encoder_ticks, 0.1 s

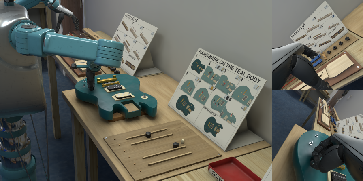R joints 94 53 -113 132 56 -37 27, 353 -104 932, -1 2 -100, 43 90 2, 12, tips 16 34 124, 24 59 125, 6 62 124. L joints 48 72 -22 134 65 -91 48, 420 318 1098, 0 0 -100, -100 0 0, 96, tips 15 12 123, 21 -106 124, 4 -106 125. Torso joints 334. Base. Camera -293 -1509 1612, 49 77 -41, 85 -53 1
3114,2654,767,3548,2687,1625,2352,12,16,34,124,24,59,125,6,62,124,2595,2865,1797,3573,2793,1014,2596,96,15,12,123,21,-106,124,4,-106,125,334,0,0,2048

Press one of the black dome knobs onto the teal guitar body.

3092,2648,763,3536,2664,1630,2357,0,18,62,112,21,45,120,5,48,118,2597,2863,1795,3570,2792,1013,2594,96,15,12,123,21,-106,124,4,-106,125,334,0,0,2048
